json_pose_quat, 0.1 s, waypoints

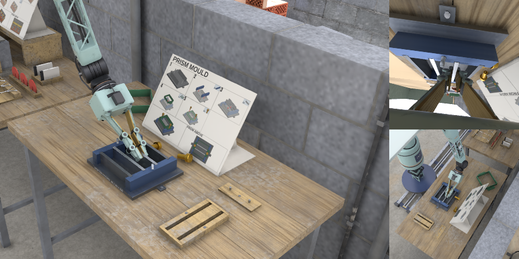R 704 -321 49, -6 -77 -64, 100 -8 0, 9. Base. Camera -119 -1275 912, 64 56 -52, 68 -73 5
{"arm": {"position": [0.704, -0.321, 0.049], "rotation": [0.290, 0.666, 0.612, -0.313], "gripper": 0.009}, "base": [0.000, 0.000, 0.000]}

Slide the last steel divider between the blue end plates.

{"arm": {"rotation": [0.288, 0.669, 0.611, -0.312], "gripper": 0.024}}
